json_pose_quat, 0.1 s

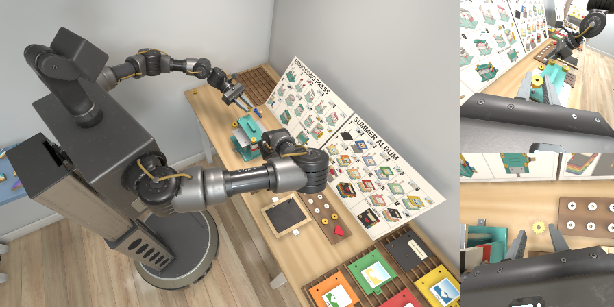R 582 -291 71, 50 -4 -87, -7 -100 0, 46. L 624 -39 188, 7 -94 -34, -100 -7 0, 22. Base. Camera 30 -571 1027, 36 41 -84, 72 -70 -4
{"right": {"position": [0.582, -0.291, 0.071], "rotation": [0.010, 0.966, -0.033, 0.258], "gripper": 0.046}, "left": {"position": [0.624, -0.039, 0.188], "rotation": [0.391, 0.599, -0.559, 0.420], "gripper": 0.022}, "base": [0.000, 0.000, 0.000]}

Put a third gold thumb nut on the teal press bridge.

{"right": {"position": [0.582, -0.290, 0.071], "rotation": [0.010, 0.966, -0.033, 0.257]}, "left": {"position": [0.624, -0.039, 0.181], "rotation": [0.390, 0.599, -0.559, 0.420], "gripper": 0.000}}
